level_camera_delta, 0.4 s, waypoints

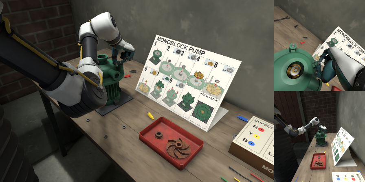R -73 401 793, -9 100 0, 67 6 74, 4, tips 18 33 106, 19 59 108, 7 45 63, -10 43 56, -22 42 51. Base. Camera 592, -1 57 82, 100 1 0

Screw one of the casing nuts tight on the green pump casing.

R500500502509406500506t500497501i499505500m500499505r500498504l500500503 B500500500
